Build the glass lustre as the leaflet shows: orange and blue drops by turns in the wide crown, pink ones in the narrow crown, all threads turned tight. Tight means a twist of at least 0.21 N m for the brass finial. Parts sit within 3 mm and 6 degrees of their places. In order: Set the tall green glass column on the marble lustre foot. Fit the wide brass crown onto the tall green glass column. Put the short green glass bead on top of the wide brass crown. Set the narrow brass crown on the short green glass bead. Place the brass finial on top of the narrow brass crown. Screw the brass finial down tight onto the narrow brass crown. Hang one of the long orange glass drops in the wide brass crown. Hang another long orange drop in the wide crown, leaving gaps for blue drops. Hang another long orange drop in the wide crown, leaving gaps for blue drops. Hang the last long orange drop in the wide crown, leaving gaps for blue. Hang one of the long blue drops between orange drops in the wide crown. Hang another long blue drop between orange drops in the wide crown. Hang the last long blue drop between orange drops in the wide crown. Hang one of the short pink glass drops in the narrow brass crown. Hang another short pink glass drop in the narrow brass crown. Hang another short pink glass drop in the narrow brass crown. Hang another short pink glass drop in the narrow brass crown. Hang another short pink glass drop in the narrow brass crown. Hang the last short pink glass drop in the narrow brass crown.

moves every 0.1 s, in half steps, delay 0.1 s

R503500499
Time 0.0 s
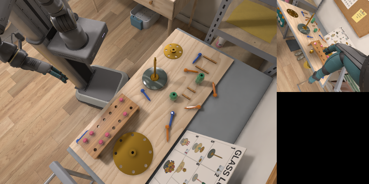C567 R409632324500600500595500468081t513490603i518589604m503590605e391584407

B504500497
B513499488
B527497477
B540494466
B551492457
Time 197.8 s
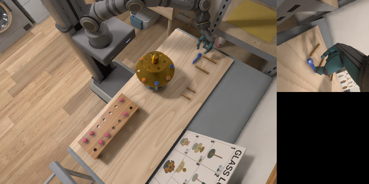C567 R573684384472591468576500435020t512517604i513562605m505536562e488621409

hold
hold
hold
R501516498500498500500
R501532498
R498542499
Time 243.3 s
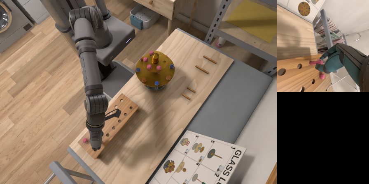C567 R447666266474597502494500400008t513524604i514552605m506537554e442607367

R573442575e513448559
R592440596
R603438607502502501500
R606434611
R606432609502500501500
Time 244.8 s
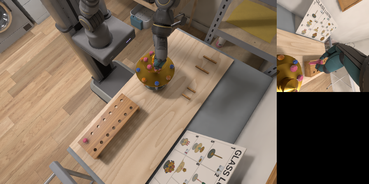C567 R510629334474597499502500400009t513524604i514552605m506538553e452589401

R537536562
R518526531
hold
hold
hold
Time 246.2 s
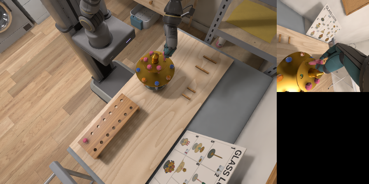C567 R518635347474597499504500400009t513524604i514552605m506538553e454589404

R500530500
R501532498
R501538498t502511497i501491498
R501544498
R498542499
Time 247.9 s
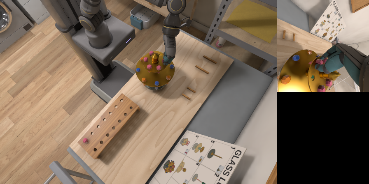C567 R519648347474597499505501400011t514523604i513555606m506538553e455590403

R511446491t500497500i500503500
R504444480t500495500i500507500m500500502
R479460447499500502500t499495500m500499506
R451484416500500506500m500499507
R424506386501498511500m500499506
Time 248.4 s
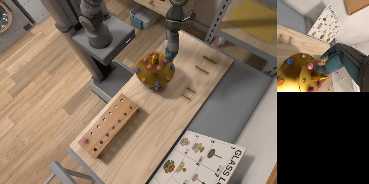C567 R519639344474596499505501400018t514518604i513561606m506537555e456591402

R407518375501498517500m500500504
R393526372502498521500
R388532377500498525500e489510455
R381538383500500525500
R378542388501500523500
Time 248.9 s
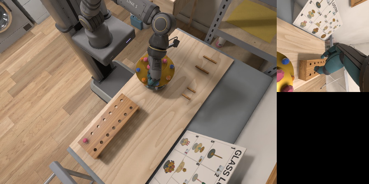C567 R498642317461592500506503400019t513517604i513562606m506537562e453592395

R373546396500502519500
R370548401500504515500
R367548404499508510500
R367548404498508506500
R366546406498510499500
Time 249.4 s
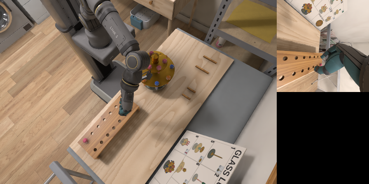C567 R469652294448586502503504400020t513517604i513562606m506537562e450595385

R363544407498510493500
R365542410497510491500
R371538416497506491500
R396534432498504493500
R424528453
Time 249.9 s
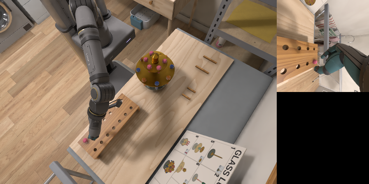C567 R439662273452587505495503400020t513517604i513562606m506537562e444602372

R460518475
hold
hold
hold
hold
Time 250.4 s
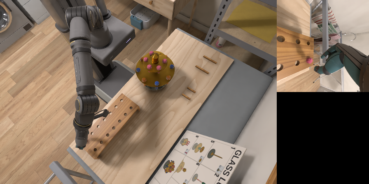C567 R429666267453588505495503400020t513517604i513562606m506537562e440606367

hold
hold
R502500501
hold
hold
R502498501
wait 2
R500516500498500499500
R500532500
R500542500497502501500
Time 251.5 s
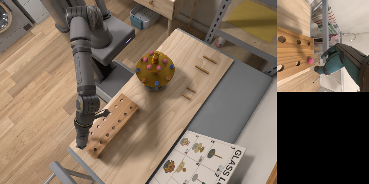C567 R429668267453588505495502400020t513517604i513562606m506537562e440606367

R500540500t499502500i500496499
R500534500t499508500i500493499
R500526500t500510500i500494500
Rt500504500i500496500
Rt500503500i500496500
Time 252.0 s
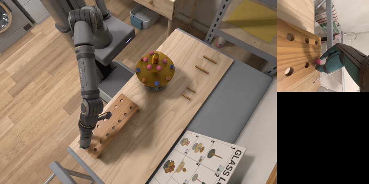C567 R429676267453588504494501400010t513524604i513556605m506537562e442608366

Rt500500499i500498500
Rt501505499i501495499m500500499
R500500500m500500497
Rt501506499i501494499
Rm500500497
R500498500t501507498i501494498m500500497
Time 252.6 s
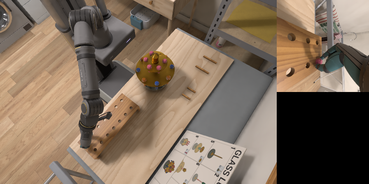C567 R429676267453588504494501400008t513525604i513555605m506537559e442608366

R500484500i501493498
R500462500m500500497
R500434500t500507498
R503416503i501492498m500500498
R515416519501500498500t500508498m500501498
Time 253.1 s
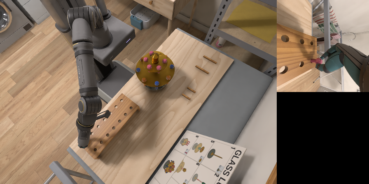C567 R429668267453588504494501400007t513526604i513554605m506537555e441607367

R532426544499500497500e494454546
R554436576497500495500
R569436601497498491500i501491498
R581438617498494487500t501509498
R582440626498492487500t501510497i501489497m500500499
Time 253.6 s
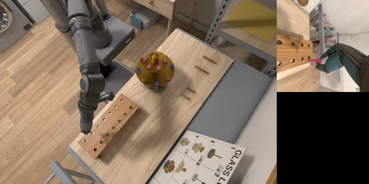C567 R439652281457590502495499400008t513526604i513554605m506538553e440596379

R582442628498488487500t501511497
R579442629498486487500
R579442629497480489500
R579444629499476491500
R578446631501468496500
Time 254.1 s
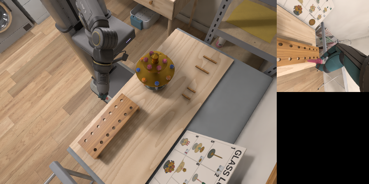C567 R458639310466594494506496400007t513526604i513554605m506538552e435584405

R581448630503462499500
R585452631501454503500
R590456629500448506500
R597464625499442510500
R606474617498440514500
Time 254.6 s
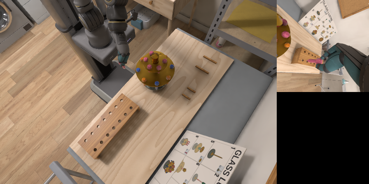C567 R476628339468593483538496408007t513526604i513554605m506538552e424584424

R621492603498442514500
R630508587496450513500
R633530556496462511500
R625544530497474510500
R598550508498484506500
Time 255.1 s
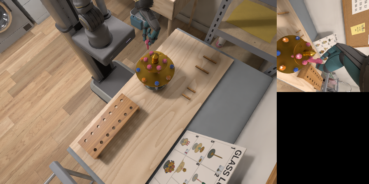C567 R503629358468589467570499429007t513526604i513554605m506538552e425584423

R568544498
R533528494
hold
hold
hold
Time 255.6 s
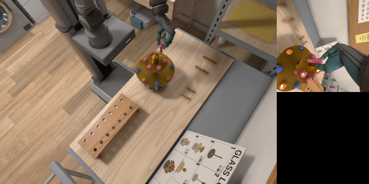C567 R515636358468588465574500432007t513526604i513554605m506538552e435584415

hold
R501500498
R499504496
R498512493
R498520493
R497526495
R499534497
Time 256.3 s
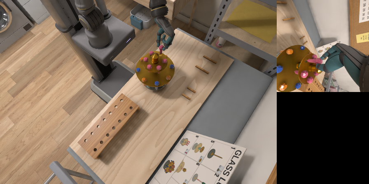C567 R515638358468588465574500432007t513526604i513554605m506538552e435584415

R501542498
R501544498
R501540498
R499530497
hold
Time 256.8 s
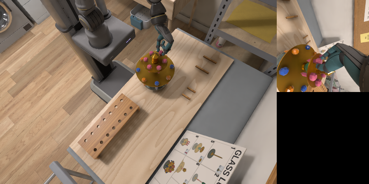C567 R515647357468588465574500432007t513526604i513554605m506538552e437584414

hold
hold
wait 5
Rt500505499i501494499
R499498497500498500500t499500500i500499500
Rt500499500i500501500
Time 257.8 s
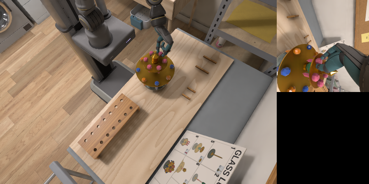C567 R515648357468588465574500432008t513525604i513555606m506538552e437584413

R501496498503500499500t500499500i500502500
R504480501t500498500i500502500
R507458504t500497500i500503500
R508426507t500495500i500504500m500499504
R508404507m500499505
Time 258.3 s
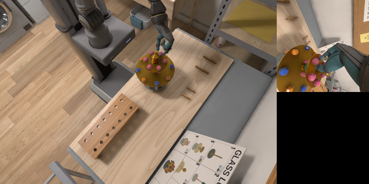C567 R515643358469589466574500433013t512522604i512558606m506538553e436584414

R505390506i500501500m499500506
R503390503m499500505
R502408501m500500505
R501434498m500499503
R499464497m500500502
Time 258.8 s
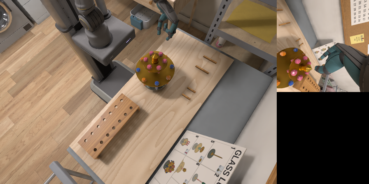C567 R516621359469589466574500433017t512519604i512560606m505536561e435584415

R499484497
hold
hold
hold
R501500498
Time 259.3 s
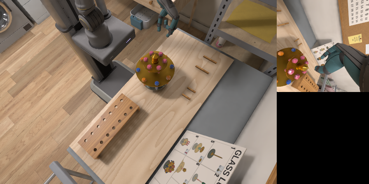C567 R516618359469589466574500433017t512519604i512560606m505536562e436584415

hold
hold
hold
hold
hold
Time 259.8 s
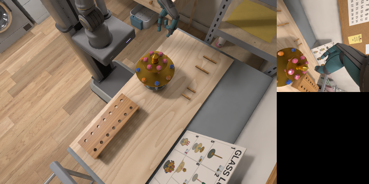C567 R516618359469589466574500433017t512519604i512560606m505536562e436584415

done
